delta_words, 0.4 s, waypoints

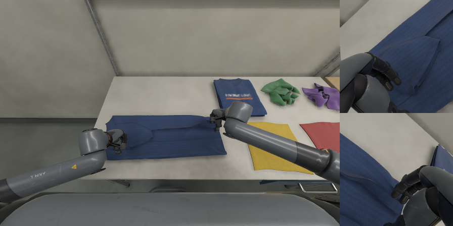R 238 592 336, -1 98 -19, 0 19 98, 44, tips 17 16 124, 26 77 125, 6 77 125, -15 77 121. L -234 598 221, 0 98 -22, 1 -22 -98, 44, tips 17 -16 124, 26 -77 125, 6 -77 124, -15 -77 121. Base. Head 0 55. Camera 1506, 0 82 57, 100 0 0

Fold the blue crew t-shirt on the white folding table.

R left 1 down 1 tipaway 0 open 1t500499500i500501499r500500500 L left 1 open 1t500501500i500500500m500501500r500500500 B500500543
